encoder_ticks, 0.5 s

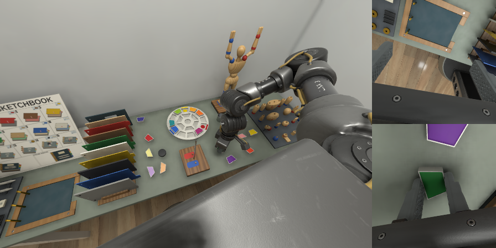R joints 83 52 -117 134 -69 -24 137, 328 -322 22, 0 0 -100, -52 86 0, 29. L joints -28 136 22 111 -60 31 140, 456 440 310, 0 0 -100, 0 -100 0, 110. Torso joints 687. Base. Head -25 53. Camera 117 -31 635, 54 -25 -80, -42 -91 0
2998,2638,721,3571,1264,1771,3609,29,1726,3601,2297,3309,1366,2404,3643,110,687,0,0,2048,1765,2652

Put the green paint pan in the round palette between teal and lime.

3044,2614,738,3566,1241,1829,3555,24,1720,3599,2297,3310,1369,2399,3644,110,691,0,0,2048,1766,2652
